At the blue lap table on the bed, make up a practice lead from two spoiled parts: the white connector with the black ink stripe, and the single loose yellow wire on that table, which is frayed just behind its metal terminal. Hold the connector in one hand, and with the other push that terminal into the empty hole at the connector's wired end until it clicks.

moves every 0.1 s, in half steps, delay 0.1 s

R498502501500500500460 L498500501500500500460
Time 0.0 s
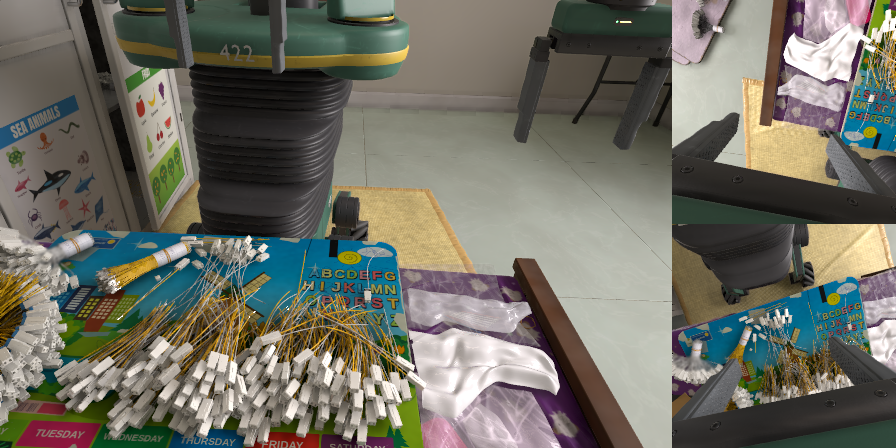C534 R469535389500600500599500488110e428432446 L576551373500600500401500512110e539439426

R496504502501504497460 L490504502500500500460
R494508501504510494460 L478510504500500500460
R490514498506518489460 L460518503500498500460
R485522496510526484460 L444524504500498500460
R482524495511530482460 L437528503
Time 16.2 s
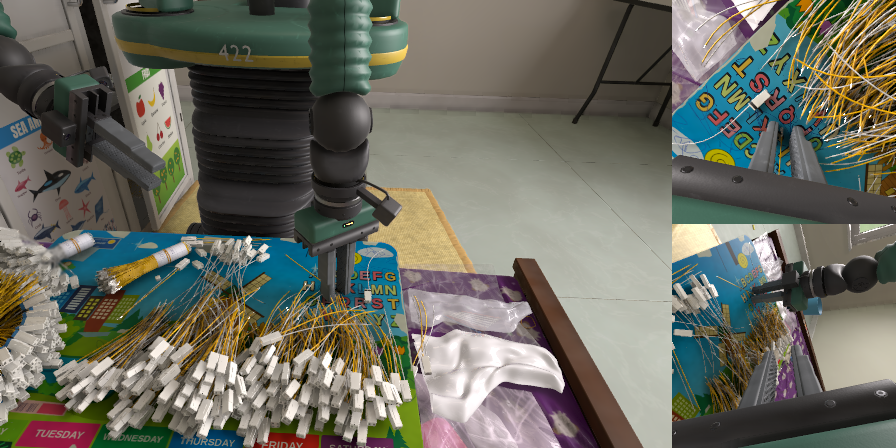C534 R444566373582542461540409487021e364470429 L504612368500600500418500443017e503470394

hold
hold
hold
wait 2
R501502502
hold
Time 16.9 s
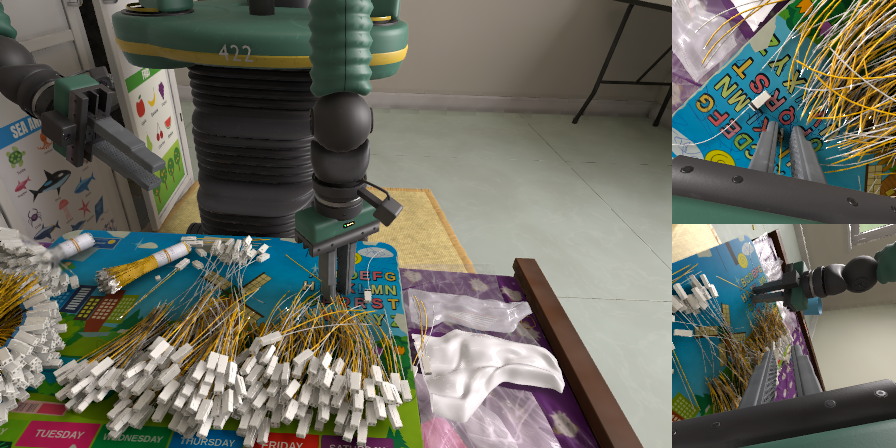C534 R444566373582542461540409487021e364470429 L504612368500600500418500443017e503470394

hold
hold
L501502502500488500493
L503502503500476500500
L503502503500478500500
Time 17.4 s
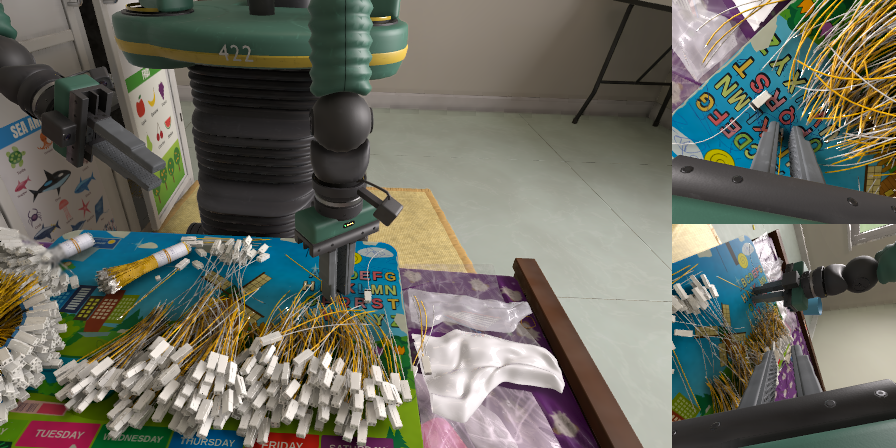C534 R444566373582542461540409487021e364470429 L504612368500600500420500440010e503470394

L503502503498484501500
hold
L501502502500496500500
hold
L500502500500500500490
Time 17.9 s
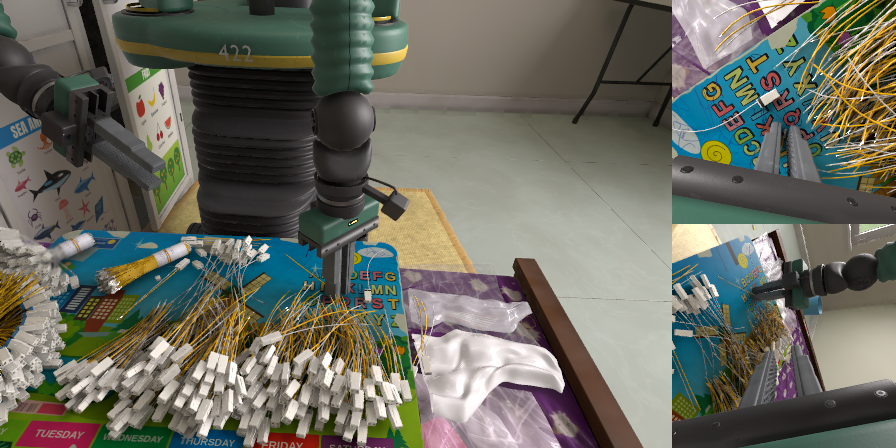C534 R444566373582542461540409487021e364470429 L505612368500600500428500430010e502470394

hold
hold
hold
hold
hold
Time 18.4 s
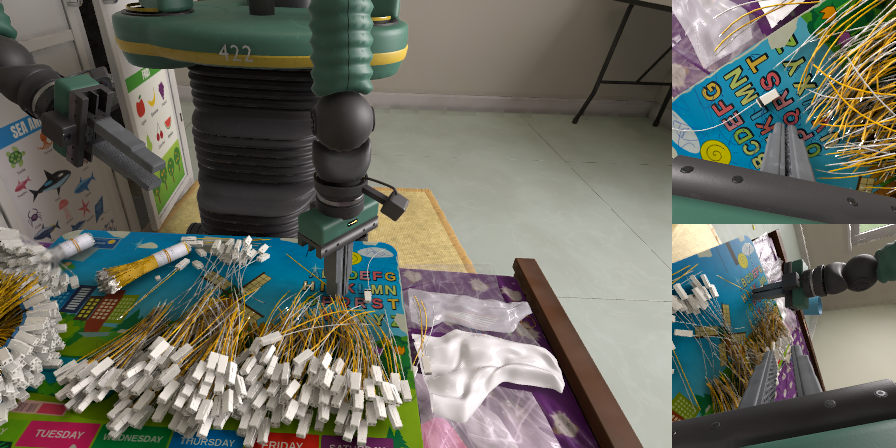C534 R444566373582542461540409487021e364470429 L505612368500600500428500430003e502470394

L501500502
L501496502
L500492500
L500486500
L501488502
L501494502
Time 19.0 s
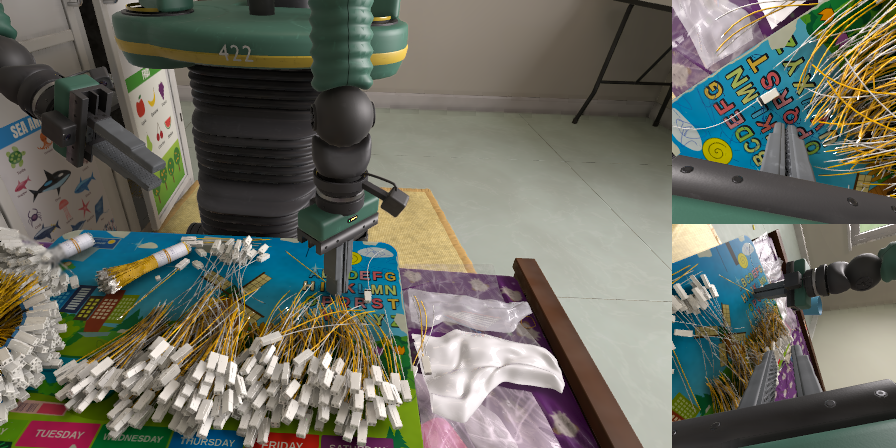C534 R444566373582542461540409487021e364470429 L504610368500600500428500430003e502469395

hold
hold
L502480499
L500458500
L489442501502496504500
